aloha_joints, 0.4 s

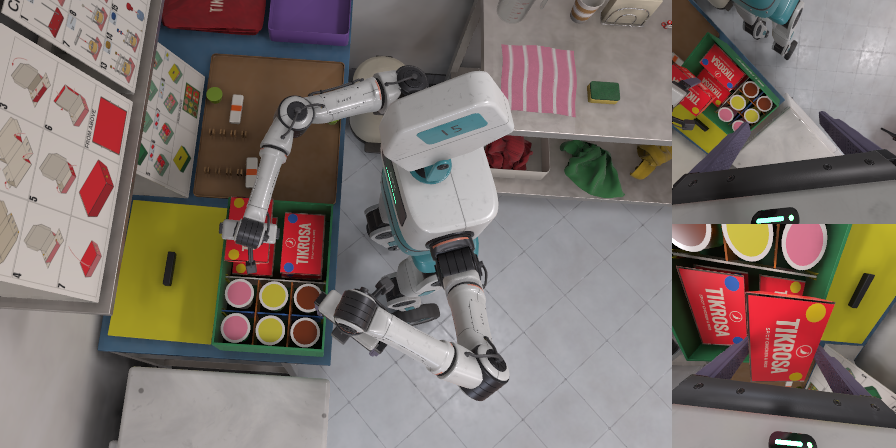R joints 102 -5 -100 59 -85 103 -11, 516 -19 223, 4 -33 -94, 95 -27 14, 114. L joints 165 52 -126 94 -47 115 -103, 337 330 494, 0 0 -100, -64 77 0, 128. Torso joints 397. Base. Camera 434 482 1836, -9 -28 -96, -98 22 3
[2.879, 0.912, -2.205, 1.633, -0.822, 2.008, -1.806, 1.00, 1.775, -0.095, -1.749, 1.030, -1.488, 1.790, -0.192, 0.89, 0.397, 0.000, 0.000, 0.000]

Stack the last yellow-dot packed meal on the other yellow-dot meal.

[2.879, 0.913, -2.205, 1.634, -0.822, 2.008, -1.805, 1.00, 1.734, -0.096, -1.772, 1.036, -1.511, 1.752, -0.182, 0.84, 0.397, 0.000, 0.000, 0.000]
